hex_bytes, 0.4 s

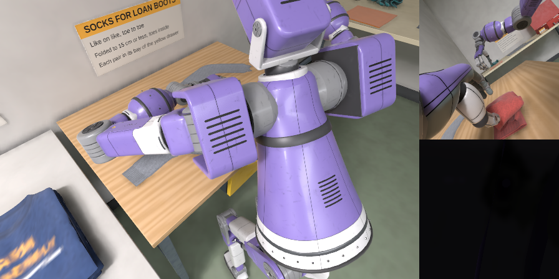R 316 531 995, 0 100 0, -99 0 -12, 42, tips 15 18 125, 21 75 126, 4 75 125, -13 76 121. L 36 575 740, 41 83 37, -62 56 -56, 41, tips 15 -19 125, 21 -75 126, 4 -75 125, -13 -75 121. Base. Camera 1477, -2 75 66, 100 3 0

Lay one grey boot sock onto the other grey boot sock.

77F8F082D7F27D783891180080080080080080080080080080080080067A7716465297EF7C09BD7FF7DB80080081F80180081F80080081F801800800800
